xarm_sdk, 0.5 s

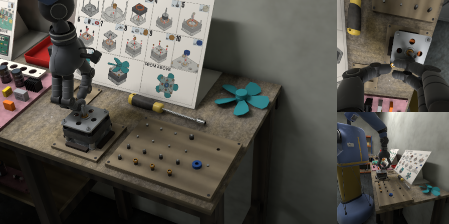R 594 60 65, 0 -1 -100, -45 -89 1, 1, tips 0 -14 159, 15 10 160, -15 9 160. Camera 787 -917 766, 2 79 -62, 99 -9 -7
arm.set_servo_cartesian([594.3, 59.8, 65.4, 179.7, 0.0, -27.0])
arm.set_gripper_position(7)
arm.move_thumb(0.0, -14.5, 159.2)
arm.move_index(15.2, 10.1, 160.5)
arm.move_middle(-15.2, 8.6, 160.4)

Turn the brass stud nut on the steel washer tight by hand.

arm.set_servo_cartesian([599.9, 62.8, 65.1, 179.6, -0.3, -77.8])
arm.set_gripper_position(0)
arm.move_thumb(0.0, -7.1, 154.4)
arm.move_index(15.2, 5.2, 157.0)
arm.move_middle(-15.2, 4.4, 157.2)
